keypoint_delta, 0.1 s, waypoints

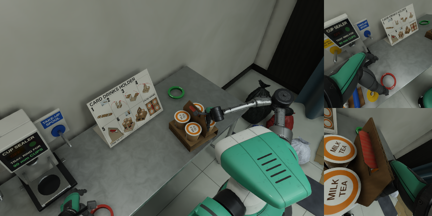R 270 1111 850, 1 100 -1, 8 0 100, 85, tips 15 -7 125, 24 94 125, 7 92 126, -10 43 56, -22 42 51. L -274 947 323, 29 94 20, 53 1 -85, 96, tips 15 11 123, 23 -104 125, 6 -104 126, -10 -40 66, -21 -40 59. Base. Camera 1233, 1 76 65, 100 -1 0

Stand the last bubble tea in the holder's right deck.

R501499500498500493500500508t500496499i500505500m500505500r500499500l501499500 L500500501500500499500500499t500501501i500499500m500500500l499500500 B500500500
